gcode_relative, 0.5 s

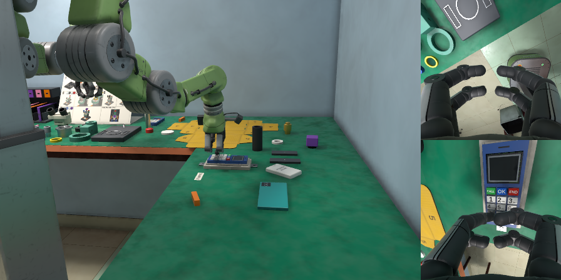R 527 -104 45, 25 11 -96, -87 -41 -28, 0, tips 0 1 146, 18 11 108, -18 11 108, -18 -11 108. L 446 430 201, 0 0 -100, -10 -100 0, 15, tips 18 16 131, 18 -15 131, -18 -14 130, -18 15 130. Base. Camera -392 -739 398, 78 56 -27, 58 -82 -3

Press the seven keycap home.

T1 G91 G1 X-11.4 Y-6.4 Z19.1
T1 M100 (thumb) 1.0 -0.3 0.2
T2 G91 G1 X1.0 Y-0.4 Z-0.3 A0.0 B0.0 C0.0 S15.2
